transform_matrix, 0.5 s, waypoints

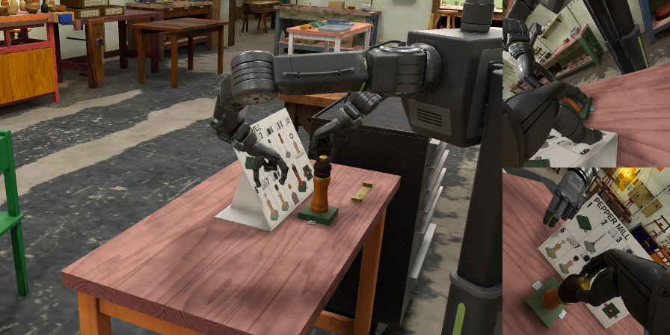R 394 106 184, 0 1 -100, 75 66 0, 20, tips 11 23 104, 20 55 105, 5 56 105, -8 34 47, -18 35 44. L 384 301 151, -10 -8 -99, 38 92 -11, 50, tips 12 -8 105, 20 -70 105, 5 -71 105, -8 -34 56, -18 -33 51. Base. Camera -707 1139 690, 77 -54 -34, -57 -82 4
right matrix: -0.663 0.749 -0.004 0.394 0.749 0.663 0.006 0.106 0.007 0.001 -1.000 0.184; gripper: 0.020; thumb: 0.011 0.023 0.104; index: 0.020 0.055 0.105; middle: 0.005 0.056 0.105; ring: -0.008 0.034 0.047; little: -0.018 0.035 0.044
left matrix: -0.919 0.382 -0.096 0.384 0.390 0.917 -0.083 0.301 0.057 -0.114 -0.992 0.151; gripper: 0.050; thumb: 0.012 -0.008 0.105; index: 0.020 -0.070 0.105; middle: 0.005 -0.071 0.105; ring: -0.008 -0.034 0.056; little: -0.018 -0.033 0.051
base: 0.000 0.000 0.000

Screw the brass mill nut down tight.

right matrix: -1.000 -0.021 -0.005 0.396 -0.022 1.000 0.002 0.104 0.005 0.002 -1.000 0.184; gripper: 0.028; thumb: 0.011 0.020 0.104; index: 0.020 0.060 0.105; middle: 0.005 0.059 0.105
left matrix: -0.919 0.382 -0.096 0.384 0.390 0.917 -0.082 0.300 0.057 -0.113 -0.992 0.152; thumb: 0.013 -0.008 0.105; index: 0.020 -0.070 0.106; ring: -0.008 -0.033 0.055
